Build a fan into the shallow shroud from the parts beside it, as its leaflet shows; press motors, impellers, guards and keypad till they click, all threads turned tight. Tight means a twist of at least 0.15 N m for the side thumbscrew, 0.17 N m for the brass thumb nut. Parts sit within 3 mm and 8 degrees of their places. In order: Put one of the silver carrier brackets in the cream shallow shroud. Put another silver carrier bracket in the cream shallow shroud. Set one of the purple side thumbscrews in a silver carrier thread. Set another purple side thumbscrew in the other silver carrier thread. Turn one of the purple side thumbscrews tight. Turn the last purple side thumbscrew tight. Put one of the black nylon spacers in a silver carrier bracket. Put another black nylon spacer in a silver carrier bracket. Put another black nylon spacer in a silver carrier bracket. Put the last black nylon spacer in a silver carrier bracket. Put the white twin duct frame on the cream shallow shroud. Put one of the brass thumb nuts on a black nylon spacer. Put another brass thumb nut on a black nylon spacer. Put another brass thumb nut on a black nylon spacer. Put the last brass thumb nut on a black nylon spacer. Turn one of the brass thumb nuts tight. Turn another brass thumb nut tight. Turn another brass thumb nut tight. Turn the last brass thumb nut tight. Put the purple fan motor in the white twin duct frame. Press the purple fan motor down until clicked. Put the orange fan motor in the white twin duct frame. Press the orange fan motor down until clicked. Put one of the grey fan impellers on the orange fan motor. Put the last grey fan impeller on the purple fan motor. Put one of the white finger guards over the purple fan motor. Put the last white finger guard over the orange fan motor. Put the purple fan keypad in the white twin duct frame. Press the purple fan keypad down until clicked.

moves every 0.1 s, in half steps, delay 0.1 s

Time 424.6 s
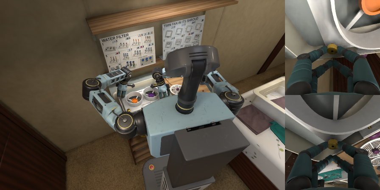C546 R534693424532594487536500593016t518485630i519517631m481505627r481496627e591633416 L444694435466594494516500401016t519515630i519483631m481495627r481505627e428618373

L502498500500500500500t500503500i500497500m500497500r500503500
L502498500500500500500t500504500i500495500m500495500r500505500
L502498500500502500500t499506500i500494500m500488502r500511502
L504498498500498500500t499506500i500497500m500487503r500512503
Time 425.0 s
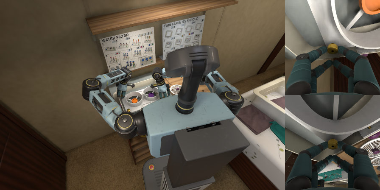C546 R534693424532594487536500593016t518485630i519517631m481505627r481496627e591633416 L444694435466594495515500401024t520519631i519480631m481492628r481508627e428618373

L504498496500492500500t499503501m500489503r500510503
Rt501530483i499458472 L504498494500478500500t499500501m500493502r500507502
Ri499458472 L502498494500466498500
Ri499458471 L502498494502458496500t500499500
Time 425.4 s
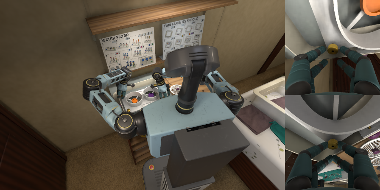C546 R534693424532594487536500593016t518485630i519517631m481505627r481496627e591633416 L444694435467594493519500402032t519524631i519477631m481479631r481520631e428619374

Ri499458471 L502498492502458494500r500502500
Ri498458471 L504498494502466494500m500499500
Ri498458472
Ri498458471
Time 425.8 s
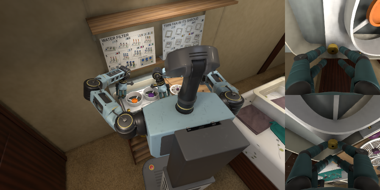C546 R534693424532594487536500593016t519485630i519517631m481505627r481496627e591633416 L444694434472595487541500409031t519523631i519477631m481478631r481523631e429620374

Ri498458471 L502498498500500500500t500493500i500506500m500506500r500494500
Ri498458472 Lt500497500i500503500m500502500r500498500
Ri498458472 L502498496500498500500t500493498i500510497m500510497r500490498
Ri498458471 L502498498502500500500t500499500i500505500m500505500r500495500
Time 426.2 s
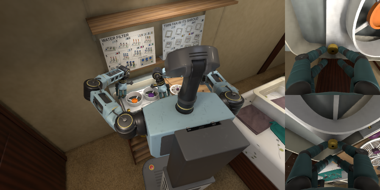C546 R534693424532594487537500593016t519485630i519517631m481505627r481496627e591633416 L444694434473595486544499410024t519520631i519480631m481480631r481520631e429620374

Ri498458471 L502498498i500501500
Ri498458472 Li500499500m500502501r500497501
Ri498458472 L502498498500498502500t500498499i500502499m500501500r500499500
Ri498458472 Lt500492498i500511497m500509497r500492497
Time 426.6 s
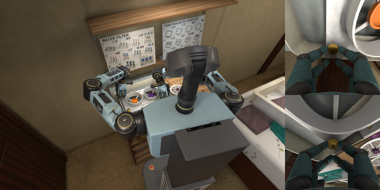C546 R534693424532594487537500593016t519485630i519517631m481505627r481496627e591633416 L444694434473595487544500410022t519519632i519481631m481485631r481515631e429620374

Ri498458471 Lt500487495i500519493m500516493r500484493
Ri498458471 Lt500484493i500523490m500519490r500481490
Ri498458472 Lt500486494i500519492m500511494r500488494
Ri498458472 Lt500485494i500521490m500511494r500489494
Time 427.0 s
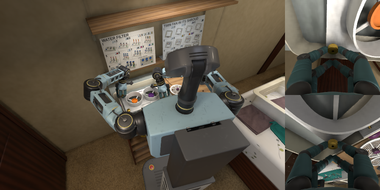C546 R534693424532594487537500593016t519485630i519517631m481505627r481496627e591633416 L444694434473595486545500411018t519518631i519484631m481494627r481506627e429620374

Ri498458472
R504498498500512500500i498458472 L502498498500500500500t500478490i500532482m500521487r500479487
R504498496500528500500i498458472 L502498498500502500500t500472484i500540473m500529478r500471478
R502498496502544500500i498458472 Lt500471484i500541472m500530477r500470477
R502498494502552502500i498458472e510498501 L502496498500500500500t500471484i500541471r500470477
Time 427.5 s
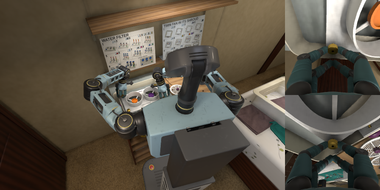C546 R533693424531594486541500591016t519485630i519517631m481505627r481496627e591633416 L444694434473595486544500410017t518517630i519484630m481495627r481505627e429620374

R502500494504556504500i498458472 L502496500500508502500
R502500494506556506500i498458472 L502496502498528504500
R502500494506548506500i498458472 L504496504498548506500
Ri498458472 L504496504498558506500
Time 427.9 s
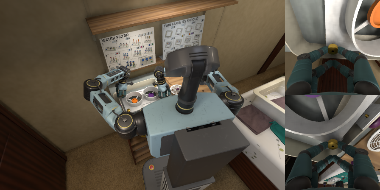C546 R533693423524595479566500575016t518485630i519517631m481505627r481496627e594633416 L444694434471595488539500408016t518517630i519484630m481495627r481505627e429620374

Ri498458472 L504496504500552506500t500474487i500539475m500527481r500473481
R504498498i498458472 Lt500472485i500542471m500530477r500470477
R504498498500504500500i498458472
Ri498458472 L502498500500504500500
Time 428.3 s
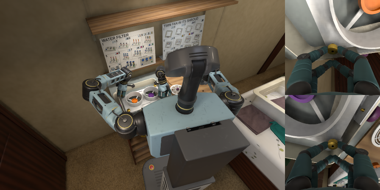C546 R533694423520596478575500567016t518485630i519517631m481505627r481496627e596633416 L444694435466594496511500401016t520516630i519484631m481495627r481505627e428619373

Ri498458472
Ri498458472
Ri498458472 Lt499478490i500534480m500524484r500476484
Ri498458472 L502498498500504500500t499492497i500513495m500509495r500491495
Ri498458472 Lt500501500i500499500m500499500r500501500
Ri498458472 Lt500503500i500497500m500497500r500503500
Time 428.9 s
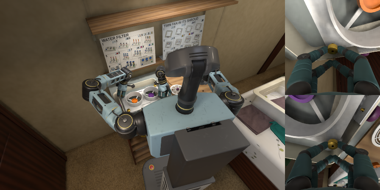C546 R533694423520595478575500566016t518485630i519517631m481505627r481496627e596633416 L444694436466594497510500400017t520517630i519484631m481495627r481505627e428619373

Ri498458472 L502498498500500500500t500505500i500495500m500495500r500504500
Ri497458472 L504498498500500500500t499506501i500495500m500489502r500511502
Ri497458472 Lm500488503r500512503
Ri497458472 L504498498500498500500t499501501i500498500m500489503r500511503
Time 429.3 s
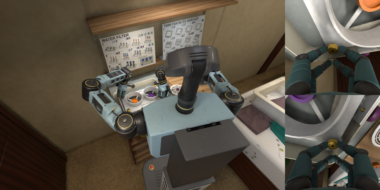C546 R533694423520595478575500566016t518485630i519517631m481505627r481496627e596633416 L444694436466594497509500400027t520522630i519479631m481489628r481511628e428619373

Ri497458472 L502498496500490500500t499499500m500493502r500507502
Ri497458472 L502498494500474498500r500504501e510498509
Ri497458472 L502498492500460498500m500497500
Ri497458472 L502498492502450496500m500498500r500502500
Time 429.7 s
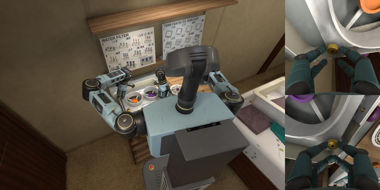C546 R533694423520595478575500566016t518485630i519517631m481505627r481496627e596633416 L444694435466594495514500401030t519523631i519477631m481479631r481521631e428619373

Ri497458472 L502498492502450494500
Ri497458472 L502498494502460494500
Ri497458472 L502498496502476496500
Ri497458472
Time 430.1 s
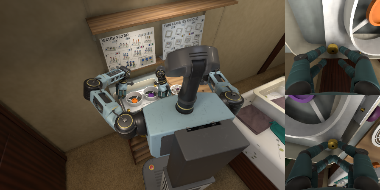C546 R533694423520595478575500566016t518485630i519517631m481505627r481496627e596633416 L444694434472595487541500409030t519523631i519477631m481477631r481523631e429619374

Ri497458472 L504498498500500500500t500495500i500506500m500505500r500495500
Ri497458472 L504498498500502500500t500497500i500502500m500502500r500499500
Ri497458472 L504498498500500500500t500495499i500510498m500509498r500491498
Ri497458472 L502498498t500489496i500518493m500517494r500483494
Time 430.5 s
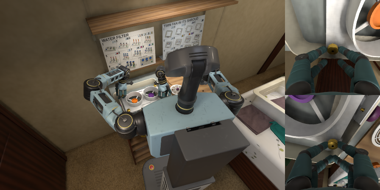C546 R533694423520595478575500566016t518485630i519517631m481505627r481496627e596633416 L444694434473595486544500410024t519520631i519480631m481480631r481521631e429620374

Ri497458472 L502498498500502500500t500486494i500522490m500522491r500478491
Ri497458472 L502498498500500500500i500520491
Ri497458472 Lt500486495i500521491m500510496r500490496
Ri496458472 L502496496500496502500
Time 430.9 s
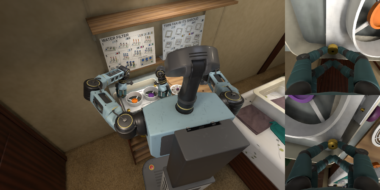C546 R533694423520595478575500566016t518485630i519517631m481505627r481496627e596633416 L444694434473595486544499410018t519518630i519483630m481494626r481506626e429620374

Ri496458472
Ri496458472
Rt501530482i496458471
Ri496458471
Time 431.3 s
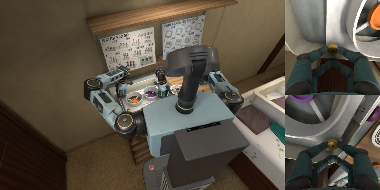C546 R533694423520595478575500566016t518485630i519517631m481505627r481496627e596633416 L444694434473595486545500411018t519518630i519483630m481494627r481506626e429620374

Ri496458472
R504498498504514502500i496458472 L502498498500502500500t500479491i500532483m500519489r500481489
R502500496510532507500i496458472 L502498498500504500500t500472485i500540473m500527480r500473480
R502500494512540509500i496458472 Li500541472m500528479r500472479
R504500496508530506500i496458472 L502496498500498500500t500471485r500472479
Ri496458472 L502496498500508502500
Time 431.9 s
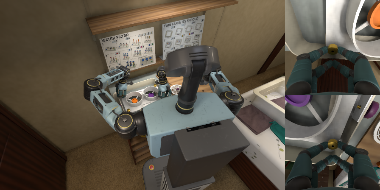C546 R532694423515597479582500557016t518484630i519517631m481505627r481496627e599634416 L444694434472595486543500410017t519517630i519484630m481495626r481505626e429620374

R504498498i496458472 L502496502500530504500
Ri496459472 L502496504498550506500
Ri496459472 L502496506498562506500
Ri496458472 L502496504500554504500
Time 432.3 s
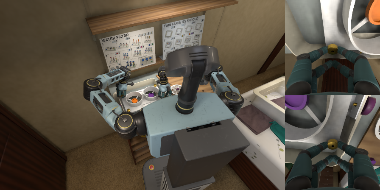C546 R532694422512597480585500552016t518484630i519517631m481505627r481496627e600634416 L444694435469595490531500405016t519516629i519484630m481495626r481505626e429619374

Ri496458472 L502496502500536502500
Ri496459472 Li500542471
Ri496458472
Ri496458472
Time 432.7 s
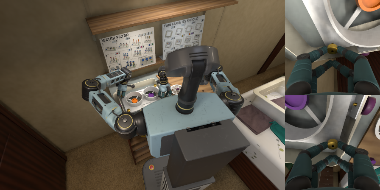C546 R532694422512597480585500552016t518484630i519517631m481505627r481496627e600634416 L444694436466594497508500400016t520516629i519484630m481495626r481505626e427619373

Ri495458472
Ri495459472 Lt499479490i500534480m500522485r500478485
Ri495459472 L504498498500504500500t500492497i500513495m500508496r500492496
Ri495459472 Lt500501500i500499500m500499500r500501500
Ri495458472 Lt500503500i500497500m500497500r500503500
Ri495458472 L502498498500500500500t500504500i500496500m500496500r500504500
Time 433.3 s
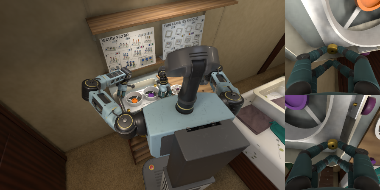C546 R532694422512597480585500552016t518484630i519517631m481505627r481496627e600634416 L444694436466594497506500400020t520518630i519482631m481493627r481507627e427619373

Ri495459472
Ri495459472 L502498498500500502500
Ri495459472 L502498498500498502500t499501501m500491503r500508503
Ri495459472 L502498496500490500500t499501501i500499500m500489503r500510503
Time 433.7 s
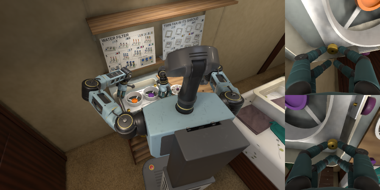C546 R532694422512597480585500552016t518484630i519517631m481505627r481496627e600634416 L444694436466594497506499400026t520521630i519479631m481490627r481510627e427619373

Ri495459472 L502498494500472498500t499501501i500499500m500490503r500510503
Ri495459472 L504498494502458498500t499501501i500499500m500493502r500508502
Ri495459472 L504498492502448496500
Ri495459472 L502498492502446494500t500501500m500497501r500503501
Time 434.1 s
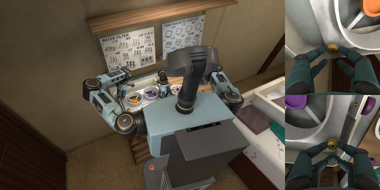C546 R532694422512597480585500552016t518484630i519517631m481505627r481496627e600634416 L444694435467594492522500403029t519522631i519478631m481479630r481521630e428619374

Ri495459472 L502498492502458494500
Ri495459472 L502498494502474496500
Ri495459472 L502498496
Ri495459472 L502498498500498500500t500494500i500506500m500506500r500495500
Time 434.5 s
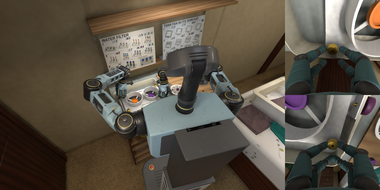C546 R532694422512597480585500552016t518484630i519517631m481505627r481496627e600634416 L444694434473595487544500410030t519523631i519477631m481477631r481522631e429620374

Ri494459472 Lt500497500i500502500m500502500r500498500
Ri494459472 L502498498500500500500t500494498i500509497m500510497r500490497
Ri494459472 Lt499500500i500505500m500505500r500495500
Ri494459472 L502498498500502500500t500501500i500499500
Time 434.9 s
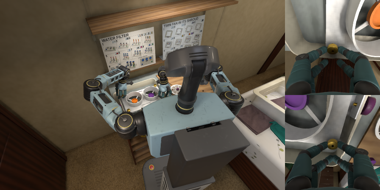C546 R532694422512597480585500552016t518484630i519517631m481505627r481496627e600634416 L444694434473595486544500410021t519519630i519481630m481483630r481517630e429620374

Ri494459472 L502498498500500500500m500502501r500498501
Ri494459472 Lm500503500r500497500
Ri494459472 L502498498500496500500t500495498i500509497m500507497r500493497
Ri494459472 Lt500489497i500518494m500515494r500486494
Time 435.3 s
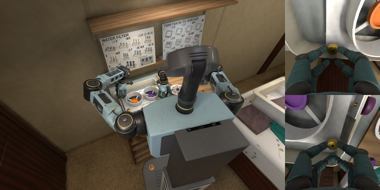C546 R532694422512597480585500552016t518484630i519517631m481505627r481496627e600634416 L444694434473595486544500410024t519520631i519480631m481487631r481513630e429620374

Ri494459472 Lt500485495i500523491m500519491r500482491
Ri494459472
Ri494459472 Lt500486495i500522491
Ri494459472 Lr500488494
Ri494459472 L504498496500502502500t500478490i500532482m500522485r500478486
Ri494459472 L504498498500504502500t500472485i500541473m500530477r500470477
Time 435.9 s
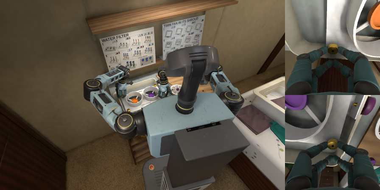C546 R532694422512597480585500552016t518484630i519517631m481505627r481496627e600634416 L444694434473595486545499411018t519518630i519483630m481495628r481506627e429620374

Ri494459472 Lt500472485i500541472m500531476r500469477
Ri494459472 L502498498500500500500t500472485i500542471r500469476
Ri494459472 L502498498500506500500
Ri494459472 L502496500500522504500e504492502
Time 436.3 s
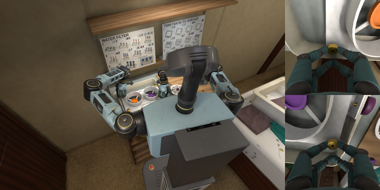C546 R532694422512597480585500552016t518484630i519517631m481505627r481496627e600634416 L444694434472595486544500410017t518517630i519484630m481496627r481505627e429620374

Ri493459472 L502496502498538506500
Ri493459472 L504496504498548506500
Ri493459472 L504496502498542504500
Ri493459472 L504496500500526502500
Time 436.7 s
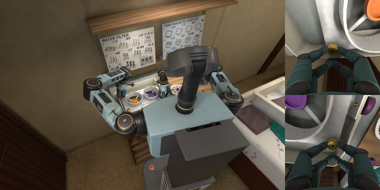C546 R532694422512597480585500552016t518484630i519517631m481505627r481496627e600634416 L444694435468594492524500403016t519516629i519484630m481496627r481505627e429619374

Ri493459472 L502498498500512502500
Ri493459472 L502498498
Ri493459472
Ri493459472
Rt502531482i493459472 Lt500479490i500534480m500524483r500476483
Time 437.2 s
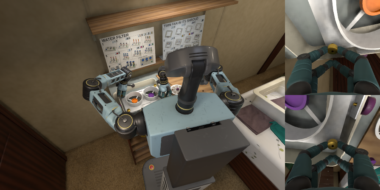C546 R532694422512597480585500552016t518484630i519517631m481505627r481496627e600634416 L444694435466594494516500401016t519516629i519484630m481495627r481505627e428619374

Ri493459472 L502498498500504500500t500493497i500513495m500509495r500491495
Ri493459472 Lt500501500i500499500m500499500r500501500
Ri493459472 Lt500503500i500497500m500497500r500503500
Ri493459472 L502498498500500500500t500504500i500496500m500496500r500504500
Rt500531482i493459472 L502498498500500500500
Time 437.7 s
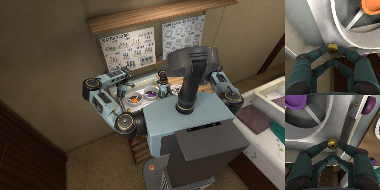C546 R532694422512597480585500552016t519484630i519517631m481505627r481496627e600634416 L444694435466594495515500401022t520519629i519481631m481493628r481508627e428619373

Ri493459472 L502498498500502500500m500496500r500504500
Ri493459472 L504498498500498500500t499500501i500498500m500490502r500509502
Ri493459472 L504498498500492500500t499501501m500489503r500511503
Ri493459472 L504498496500478498500t499501501m500490503
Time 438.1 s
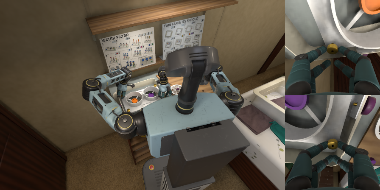C546 R532694422512597480585500552016t519484630i519517631m481505627r481496627e600634416 L444694435466594494515500401027t519521630i519478631m481486629r481514628e428619373

Ri493459472 L502498494500466498500i500499500r500506502
Ri493459472 L502498492502458496500t500501501m500496501r500504501
Ri493459472 L502498492502458496500
Ri493459472 L502498494502468496500
